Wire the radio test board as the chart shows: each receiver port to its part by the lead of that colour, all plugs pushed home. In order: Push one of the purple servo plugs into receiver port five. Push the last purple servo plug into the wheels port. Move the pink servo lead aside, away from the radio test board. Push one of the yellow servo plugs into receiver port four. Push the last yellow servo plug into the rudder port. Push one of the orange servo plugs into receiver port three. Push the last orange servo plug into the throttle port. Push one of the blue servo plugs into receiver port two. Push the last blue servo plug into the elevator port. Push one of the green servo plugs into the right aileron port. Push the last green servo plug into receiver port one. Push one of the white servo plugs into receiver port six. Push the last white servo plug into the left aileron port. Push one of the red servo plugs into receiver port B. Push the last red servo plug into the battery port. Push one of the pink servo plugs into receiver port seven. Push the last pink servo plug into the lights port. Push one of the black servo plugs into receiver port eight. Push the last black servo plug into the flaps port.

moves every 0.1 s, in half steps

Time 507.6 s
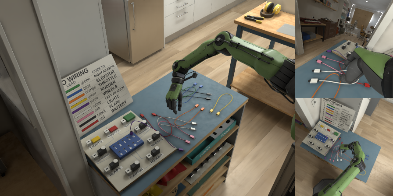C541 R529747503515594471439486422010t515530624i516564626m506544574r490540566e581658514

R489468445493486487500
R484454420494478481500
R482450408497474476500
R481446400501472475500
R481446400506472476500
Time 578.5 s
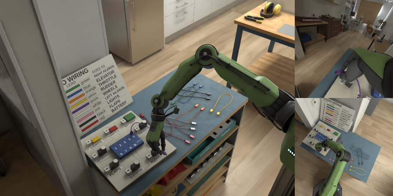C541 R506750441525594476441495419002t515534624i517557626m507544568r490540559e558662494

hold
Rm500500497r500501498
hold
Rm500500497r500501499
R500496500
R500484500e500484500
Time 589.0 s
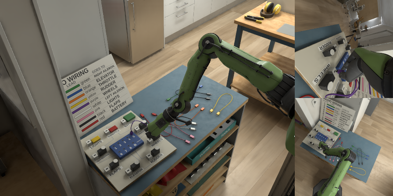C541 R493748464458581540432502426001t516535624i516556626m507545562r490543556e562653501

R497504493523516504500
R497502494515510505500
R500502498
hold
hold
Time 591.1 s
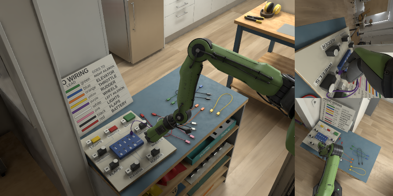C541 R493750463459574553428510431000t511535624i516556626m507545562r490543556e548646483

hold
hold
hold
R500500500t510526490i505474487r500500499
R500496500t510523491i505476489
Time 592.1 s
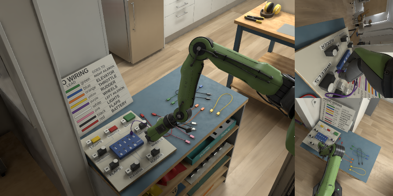C541 R493749463458574552428509431002t518534624i516556626m507545562r490543555e549646485

Rt500517494
Ri503483493
R502500500
hold
Rt501516495
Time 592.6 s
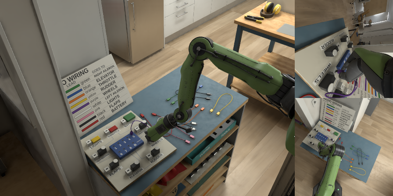C541 R493749463458574553428509431002t516534624i516557626m507545562r490543555e549646485

R500500502
hold
R502500502
hold
hold
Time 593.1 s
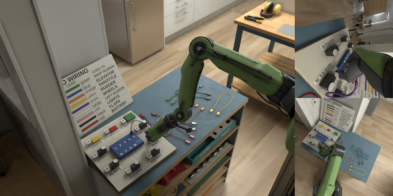C541 R493749463458574553428509431002t516534625i516556626m507545562r490543555e550646486

R500500500
R498500500t500517494
R496500499
hold
hold
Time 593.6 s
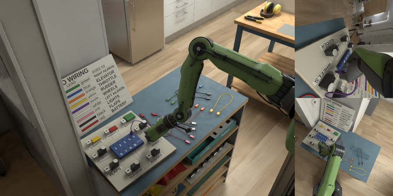C541 R493749463458574553428509431002t514534624i516556626m507545562r490543555e549646485

hold
Rt502516495i503484494
Rt502514496i502486495
Rt502513496i502487495
Rt502512496i502487495
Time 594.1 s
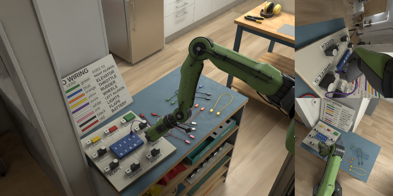C541 R493749463458574553428509431002t514534624i516556626m507545562r490543555e549646485

Rt502512497i502488496
Rt502511497
R502498498i502489496
R502494498497508505500
R502490498492516510500
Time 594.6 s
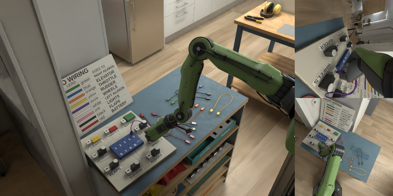C541 R493749463458574553427508432002t514533625i516556626m507545562r490543555e549645485

R504490497492518512500
R502492500494514509500
R502500500495508505500
R500506500498504500500
hold
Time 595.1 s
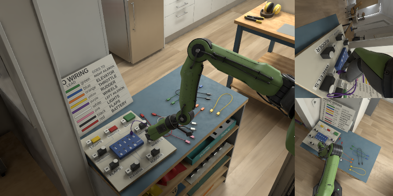C541 R493748462460574553420500440002t514533625i516556626m507545562r490543555e548645482

hold
Ri502490496
hold
hold
R500502500
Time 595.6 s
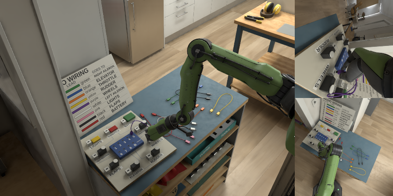C541 R493748462460574553420500440002t514534625i517557625m507545562r490543555e547645482

R500504500
R500506500
R500506500
hold
hold
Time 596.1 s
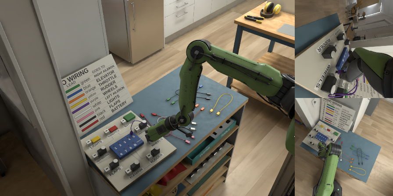C541 R493749463460574554420500440002t514534625i517557625m507545562r490543555e546646480

hold
R498500500500500500500
hold
R498502500
R498502500
R498502500
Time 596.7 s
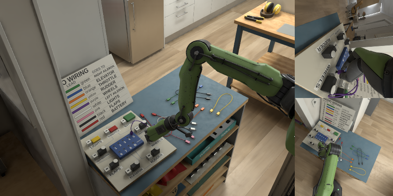C541 R493750463460574554420500440002t514534625i517557625m507545562r490543555e546646480

R498502500
hold
R500502500
R500504498t504511497i501490497
hold
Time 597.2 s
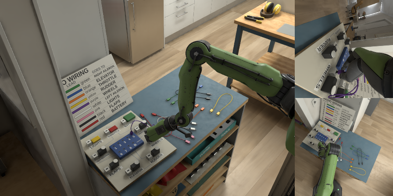C541 R492750463460574554420501440002t514534625i517557626m507545562r490543555e545646479

hold
hold
R502502502
R502504502500500500500
hold
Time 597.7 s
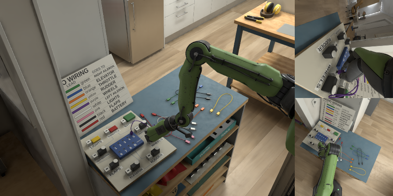C541 R493750463461574554420501441002t514534625i517557626m507545562r490543555e545646479

R502504500
hold
R502504502
R502504502
R502504502500500500500
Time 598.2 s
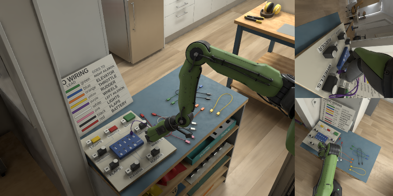C541 R493750463461574554419501441002t514534625i517557626m507545562r490543555e545646479

hold
hold
R502506502t504518494i502483493m500500501r500499501
R502510502t505528488i504473487m500500502r500499502
R502512502500500498500t506531486i506470485m500500501r500500501
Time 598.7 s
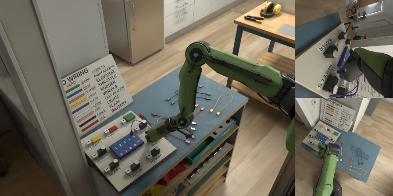C541 R493751463461574555419501441001t514535624i516557626m507545563r490543556e545647478

R502514502500502498500t506531486i506470484
R502516502i506469484m500500499
R502514502
Rr500500499
R503510504502500498500
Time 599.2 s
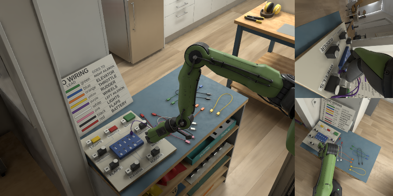C541 R493752463461574555419501442000t514536624i516557626m507545563r490543556e544647476

hold
hold
R498502500500500500500
hold
hold
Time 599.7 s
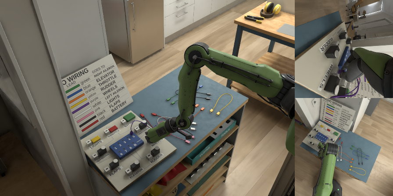C541 R493752463461573555419501442001t514535624i516556626m507545563r490543556e544647476

hold
R500500500500500500500
hold
hold
hold
Rt505529487i506471485
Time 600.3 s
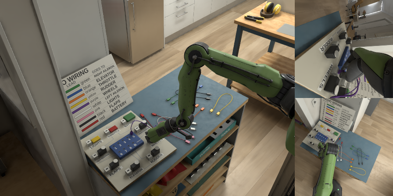C541 R493752463461573555419501442001t515535624i516556626m507545563r490543556e544647476

Rt502515495i502485494
Rt500499500i500501500
Rt500498500i500502500
Rt500497500i500503500
Rt501497500i500503500
Rt501495500i499505500m500499503r500499503
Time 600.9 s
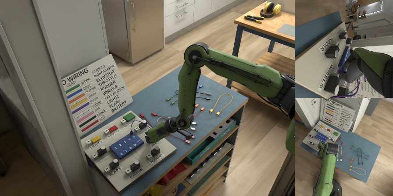C541 R493752463461573555419501442005t514532624i516560626m507545563r490543556e544647476

Rm500498504r500499505
Rm499499508r500499505
Rt501495501r500499506
Rt501495501i500500499r500499505
R502498500t501494501m500500502r500499504
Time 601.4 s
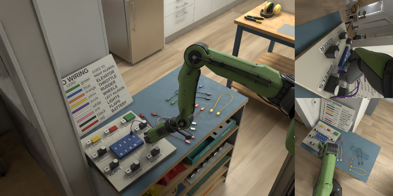C541 R493752463461573555419501442007t514531623i515564625m506544571r490541564e544647476

R504494499i500499500m500500502
R507482497498498500500m500500502
R511466492496496503500t501495501m500500502r500500501
R513450485497496507500t500500501
R516444479498496511500t500503500
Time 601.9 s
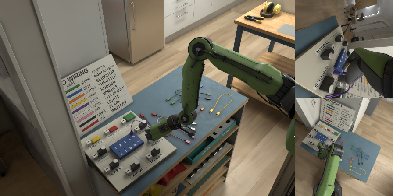C541 R495744461457573553420497440012t515526625i515563626m506543574r490541566e548645483

R512456479500496508500t500504500
R504478489
R500494498
hold
hold
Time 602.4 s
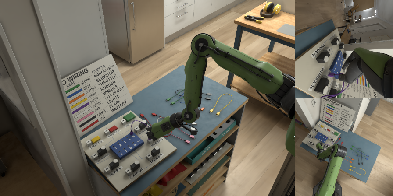C541 R496740459455572552421495438009t515530625i515563626m506543574r490541566e551644487

Rt500499500i500503500
Rt499489502i499514502
Rt499474502i499528502
Rt500464499i500534499
Rt501469497i501528496
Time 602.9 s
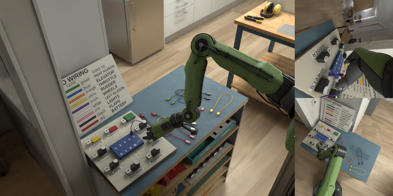C541 R496740459455572552421495438054t515501626i515595627m506543574r490541566e551644487

hold
Rt500492498
hold
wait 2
R500494498e500494500
R500480498e500480500
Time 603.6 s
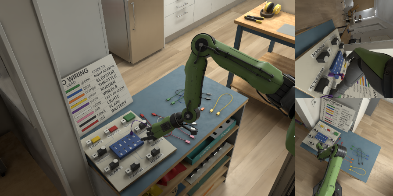C541 R496740459454572552421495438071t515488623i515604624m506543574r490541566e551643487

R500462498e500464502
R502450500e505456507
R502444500e508454511
R500446500e503454506
R498458498e494452491
